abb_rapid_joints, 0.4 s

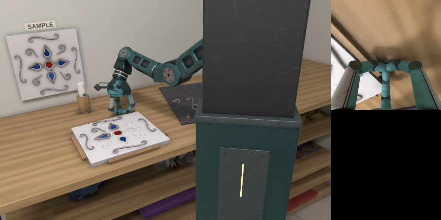R joints -60 46 56 41 -103 93, 279 492 6, 0 0 -100, 91 -41 0, 0, tips 0 -8 137, 7 4 138, -7 4 138. Torso joints 615. Base. Camera -808 30 538, 89 22 -41, 22 -97 -4
MoveAbsJ [-60.3,45.9,55.7,41.0,-102.6,93.3], vmax, fine, tool0;
g_MoveTo 0.0;
Set_thumb [0.0,-7.8,136.6];
Set_index [7.0,4.1,137.8];
Set_middle [-7.3,4.2,137.8];
Set_torso [615.3];
Set_base [0.0,0.0,0.0];

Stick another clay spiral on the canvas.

MoveAbsJ [-60.2,46.7,53.6,40.8,-101.5,92.3], vmax, fine, tool0;
g_MoveTo 0.1;
Set_thumb [0.0,-5.3,134.9];
Set_index [2.1,1.1,134.0];
Set_middle [-2.4,1.2,134.0];
Set_base [-0.2,0.0,0.0];
